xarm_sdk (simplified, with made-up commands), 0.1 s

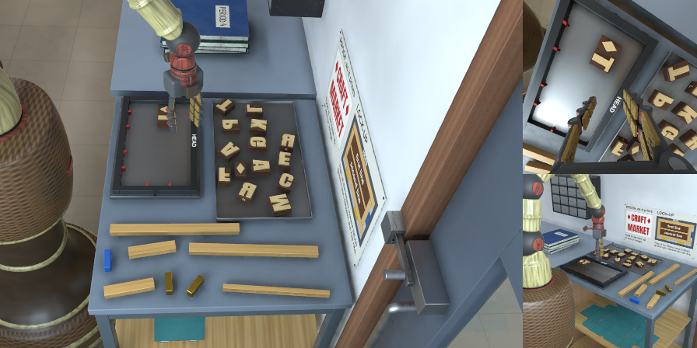R 518 55 83, 0 1 -100, 85 53 0, 57. Base. Camera 573 -1047 1197, 10 63 -77, 99 -5 9
arm.set_servo_cartesian([518.4, 54.9, 83.1, 179.9, -0.4, 122.0])
arm.set_gripper_position(367)
base.move(0.0, 0.0, 0.0)

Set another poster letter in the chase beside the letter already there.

arm.set_servo_cartesian([551.4, 17.2, 83.3, 180.2, 0.2, 142.0])
base.move(0.2, 0.0, 0.0)
